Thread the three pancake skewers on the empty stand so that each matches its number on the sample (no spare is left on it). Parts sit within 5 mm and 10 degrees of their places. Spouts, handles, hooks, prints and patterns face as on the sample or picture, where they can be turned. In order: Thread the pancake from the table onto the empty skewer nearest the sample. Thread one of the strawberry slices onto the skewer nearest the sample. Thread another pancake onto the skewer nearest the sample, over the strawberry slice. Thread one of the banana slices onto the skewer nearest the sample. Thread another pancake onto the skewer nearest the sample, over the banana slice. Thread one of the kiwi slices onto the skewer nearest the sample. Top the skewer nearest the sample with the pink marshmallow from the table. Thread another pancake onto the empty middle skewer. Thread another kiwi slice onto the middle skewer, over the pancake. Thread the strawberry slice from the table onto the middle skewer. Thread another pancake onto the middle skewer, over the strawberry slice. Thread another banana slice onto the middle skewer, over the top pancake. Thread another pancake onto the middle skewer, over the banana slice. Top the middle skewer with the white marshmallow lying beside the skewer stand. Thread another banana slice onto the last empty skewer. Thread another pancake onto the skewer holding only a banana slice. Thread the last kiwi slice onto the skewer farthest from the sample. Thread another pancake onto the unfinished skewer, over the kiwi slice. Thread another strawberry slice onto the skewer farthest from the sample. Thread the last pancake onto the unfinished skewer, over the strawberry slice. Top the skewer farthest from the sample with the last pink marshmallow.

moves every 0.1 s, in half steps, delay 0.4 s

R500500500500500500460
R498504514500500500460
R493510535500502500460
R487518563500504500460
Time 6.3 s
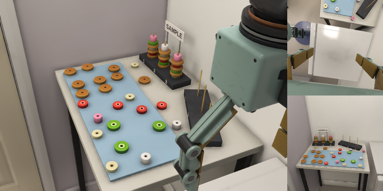C536 R540598339500600500591500542176e465425316

R482524588500508500460
R477528601500514500460
R477530606500520500460
R478528603502524499460
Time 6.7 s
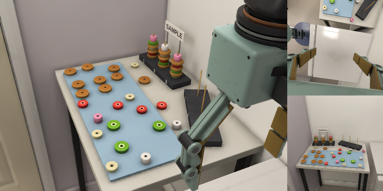C536 R540599344500600500591500541152e465426318

R479528605504524500460
R477528606504524500472
R476530604504524500500
R479530605504524500500
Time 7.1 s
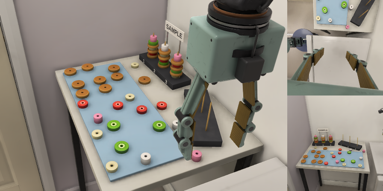C536 R535605365500600498595501530094e467430331

R478528603504524500500
R479528605504524500500
R477530606504524500500
R479530605504524500500
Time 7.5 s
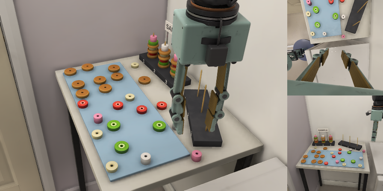C536 R530611388500600498599500513059e467435345

R478530603504524500500
R478528603504524500500
R479528605504524500500
R479528605504524500500
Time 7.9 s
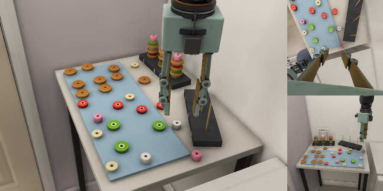C536 R526617410500600498600500495059e467442359

R479530605504524498500
R479530605504524498500
R479528605504524500500
R481528604504524500500
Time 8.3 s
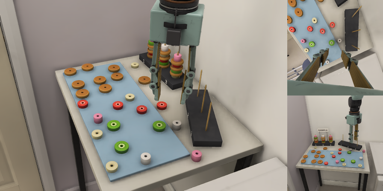C536 R521622429500600498598500479059e466451374

R481530604504522500500
R479530605504524500500
R479530605504524498500
R479528605504524498500
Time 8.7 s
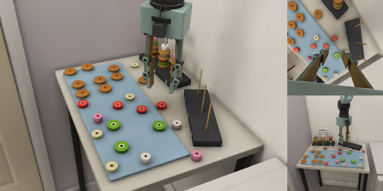C536 R517629451500600498592499462059e464461388

R479530605504524498500
R481530604506520499500
R482530603506516499500
R485524590506512499500
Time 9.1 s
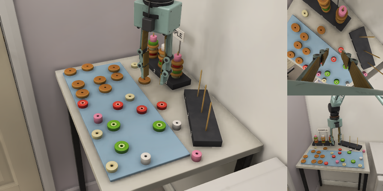C536 R511635476500600498583499445059e461473401

R487520572
R491512545504502500500
R498506523
hold
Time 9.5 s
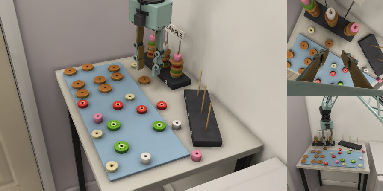C536 R507641497500600498574499433059e458488414

R503498501504500498500
hold
R500500500
hold
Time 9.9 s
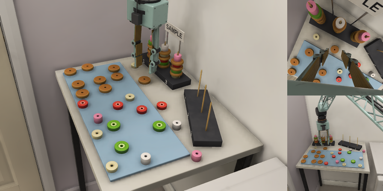C536 R505644506499600498573499432059e457497420

hold
R500502500
R500516500
R497532499
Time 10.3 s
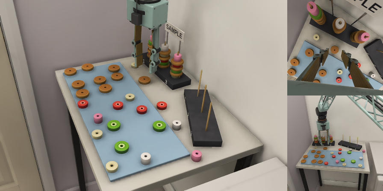C536 R505644506500600500573500432059e456496419

R497546499
R497548499
R500546500
R500538500
R500520500
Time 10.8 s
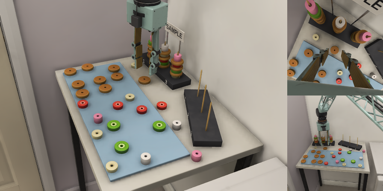C536 R505647506500600500573500432059e457497420

R500510500
hold
hold
hold
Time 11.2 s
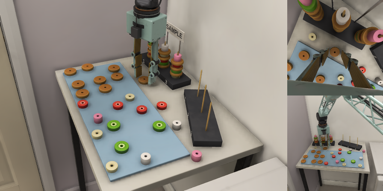C536 R505656506500600500573500432059e458503422

R500500500500500500487
R500500500
hold
hold
hold
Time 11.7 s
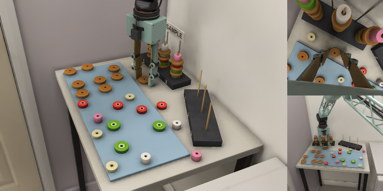C536 R505658506500600500573500432059e458504422

hold
R502478499
R506454495500498500500
R523436484500490500500
R540438473501480502500
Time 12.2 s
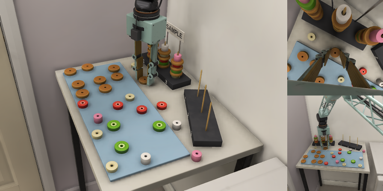C536 R505658506500600500573500432046e458504422

R551448468499472503500
R552456465498466501500
R549464469498462501500
R548466467500462500500
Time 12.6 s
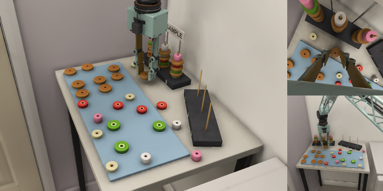C536 R507650504501600500575500434046e458498420

R548464467500462500500
R548462467499462498500
R548464467497462499500
R548466467497464499500
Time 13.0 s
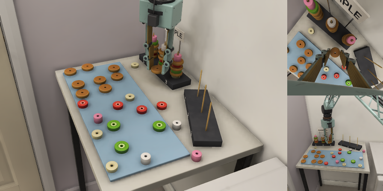C536 R517640497500600500589500454046e463492413

R549466469500464500500
R549464469500464500500
R552466465499464498500
R554474464497464499500
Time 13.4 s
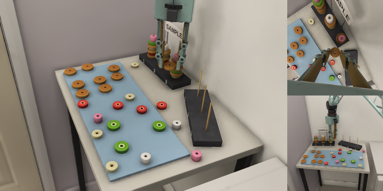C536 R528632490500600501598500481046e468488407

R556482460498468501500
R557492462500474500500
R547496469499484498500
R532500479
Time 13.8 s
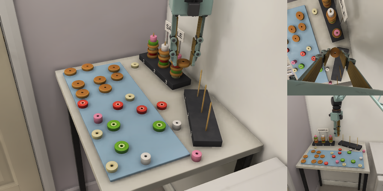C536 R538625483500600501600500508046e473485401

R513502491499500498500
hold
hold
R500500500
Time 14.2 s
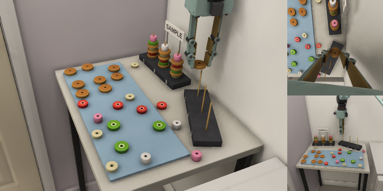C536 R550622475499600500596501528046e479485396

hold
hold
R500510500
R499520498
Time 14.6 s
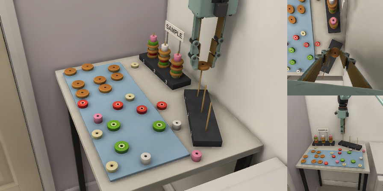C536 R551622474500600500596500528046e480485396

R497524499
R498518501500500500508
R500510500
hold
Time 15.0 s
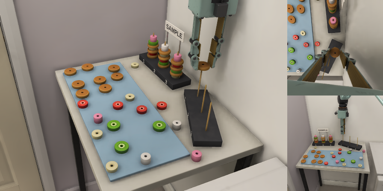C536 R551622474500600500596500528046e480486396

hold
hold
hold
R500496500
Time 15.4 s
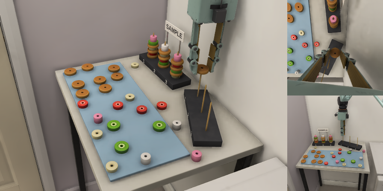C536 R551627474500600500596500528046e481487397

R500478500
R498460501500500500473
R498462501
R501482502
hold
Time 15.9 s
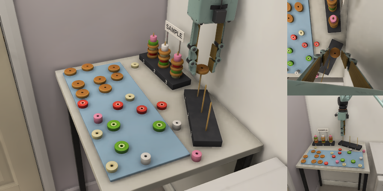C536 R551627474500600500596500528055e481487397

R500500500
hold
hold
hold
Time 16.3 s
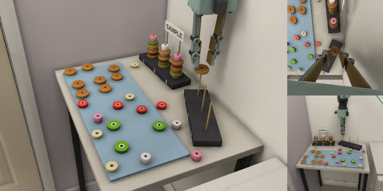C536 R551620474500600500596500528033e479484395

hold
R500520500
R500544500
R500576500
R500592500
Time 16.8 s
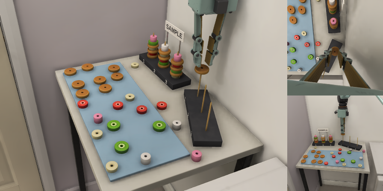C536 R551620474500600500596500528027e480484395

R500604500
R500602500
R500576500
R500548500
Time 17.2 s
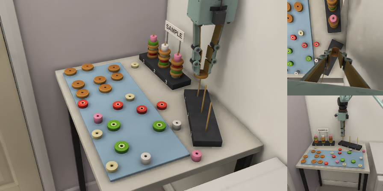C536 R551630474500600500596500528028e481488397

R500522500
hold
R500502500
hold
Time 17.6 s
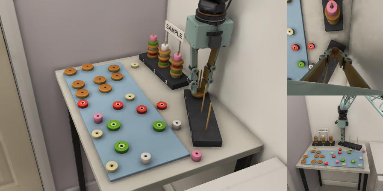C536 R551648474499600499596501528028e484499401

R501500497
R505492484
R508482467
R499480458
R482488460
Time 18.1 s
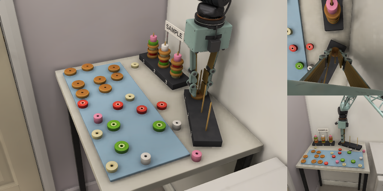C536 R551650474500600500596500528027e485500401

R450496467500496500500
R418500474498494501519
R401500481498494501500
R398502484496494502500
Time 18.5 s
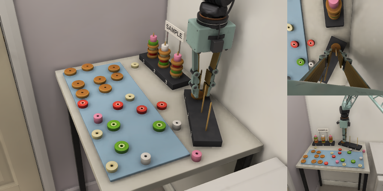C536 R552647470500600500596500528028e485495398

R397502482496494502500
R398502484496492502500
R400504483497492504500
R405504485497494504500
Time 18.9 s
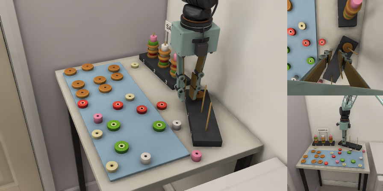C536 R537647463501600501595499531028e478483396

R422502488
R444502490499498503500
R469502496
R487500497
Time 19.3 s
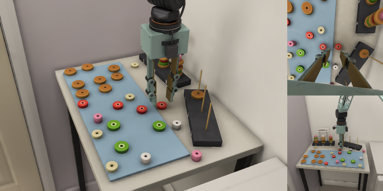C536 R515647459501600501593499536047e467474397

hold
hold
R501502502
hold
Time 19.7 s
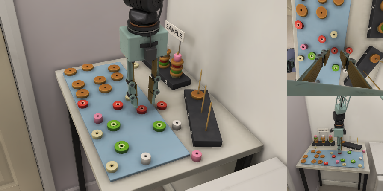C536 R502648457502600501593498537047e460469398

hold
hold
R500514500
R500528500
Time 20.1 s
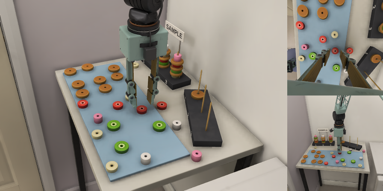C536 R502648457500600500593500537047e461469398

R500536500
R500532500500500500489
R500520500
R500508500
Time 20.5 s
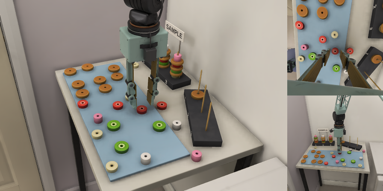C536 R502650457500600500593500537047e461470399

R499500498
hold
hold
hold
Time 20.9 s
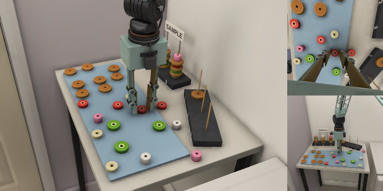C536 R502656457500600500593500537037e463475401

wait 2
R503478501
R509454504
R533432512
R560428521
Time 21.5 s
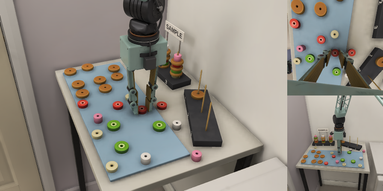C536 R502656457500600500593500537036e463474401

R581432527
R587438530
R588444532
R590444533
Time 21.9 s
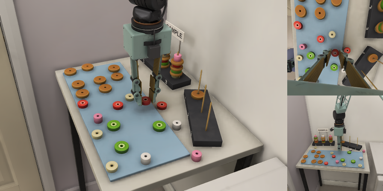C536 R507645459500600500593499537036e462470398

R592444532
R593452534
R590468533
R582482530
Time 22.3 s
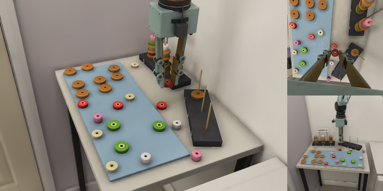C536 R525632465499600500593501537036e467471395

R564498521
R539504516
R518504509
hold
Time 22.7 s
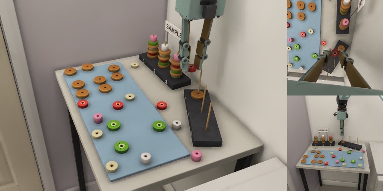C536 R541623471499600499593501537036e475478395

hold
hold
hold
R500510500
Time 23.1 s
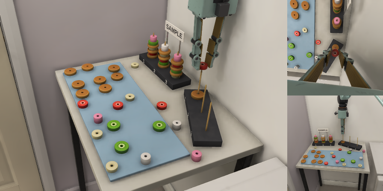C536 R551622474499600500593501537036e480486396

R500520500
R500524500
R500520500500500500507
R500510500
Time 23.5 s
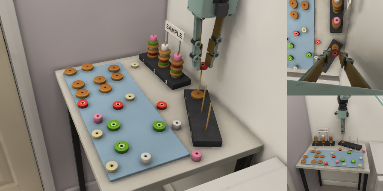C536 R551622474500600500593500537036e480485396

hold
hold
R500494500
R500478500
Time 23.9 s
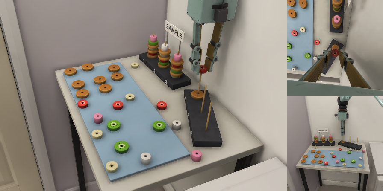C536 R551627474500600500593500537036e481487397

R500460500500500500473
R500462500
R500480500
hold
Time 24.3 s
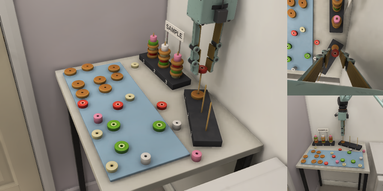C536 R551626474500600500593500537043e481487397

hold
hold
hold
hold
